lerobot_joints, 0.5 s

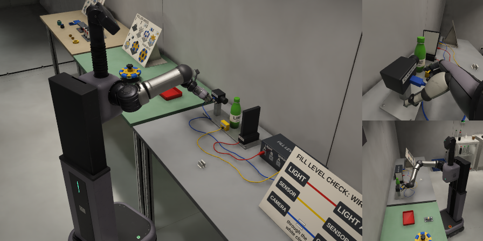R joints 105 22 47 80 65 90 7, 614 -221 128, 64 -27 -72, -36 -93 2, 57, tips 13 -9 104, 12 86 105, 5 37 62, -9 34 54. Torso joints 789. Base. Camera -928 -1279 1176, 65 54 -54, 64 -77 1
{"j1.pos": 105.1, "j2.pos": 22.0, "j3.pos": 47.2, "j4.pos": 80.5, "j5.pos": 65.1, "j6.pos": 89.9, "j7.pos": 7.3, "grip.pos": 71, "thumb_x.pos": 12.8, "thumb_y.pos": -8.7, "thumb_z.pos": 103.6, "index_x.pos": 12.3, "index_y.pos": 86.2, "index_z.pos": 104.7, "middle_x.pos": 5.2, "middle_y.pos": 36.5, "middle_z.pos": 62.2, "ring_x.pos": -8.6, "ring_y.pos": 34.4, "ring_z.pos": 54.4, "t1.pos": 788.8, "forward.pos": 0.0, "left.pos": 0.0, "turn_left.pos": 0.0}

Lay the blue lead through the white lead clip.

{"j1.pos": 108.2, "j2.pos": 23.6, "j3.pos": 47.8, "j4.pos": 86.6, "j5.pos": 66.5, "j6.pos": 93.1, "j7.pos": 9.4, "grip.pos": 44, "thumb_x.pos": 12.9, "thumb_y.pos": 7.9, "thumb_z.pos": 92.7, "index_x.pos": 12.7, "index_y.pos": 72.6, "index_z.pos": 94.8, "middle_x.pos": 5.1, "middle_y.pos": 36.9, "middle_z.pos": 62.8, "ring_x.pos": -8.6, "ring_y.pos": 34.0, "ring_z.pos": 55.7, "t1.pos": 788.9, "forward.pos": 0.0, "left.pos": 0.0, "turn_left.pos": 0.0}
